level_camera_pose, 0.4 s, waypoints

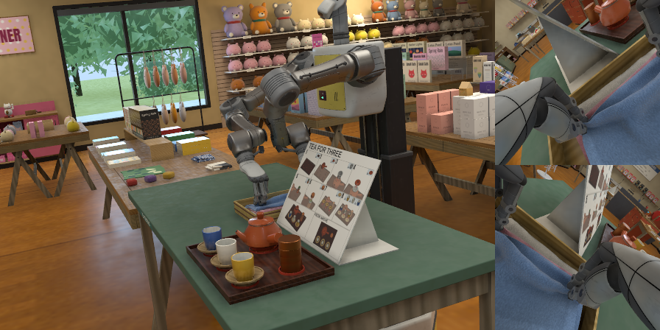R -7 532 1807, 0 100 0, 43 0 -90, 0, tips 17 41 135, 25 53 135, 8 54 137, -11 52 131. L 174 539 1869, 0 100 0, -30 0 95, 0, tips 17 -41 135, 26 -54 136, 9 -54 136, -12 -52 132. Base. Camera 593, -2 21 98, 99 11 0
R498633702500600500543500410000t500500500i500500500m500500500r500500500 L543635717500600500470500595000t500500500i500500500m500500500r500500500 B500500500

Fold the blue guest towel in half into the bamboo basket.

R498631702500600500543500410000t505542477i494479489m497485491 L543633718500600500470500596001t506458477i492524488m497514492
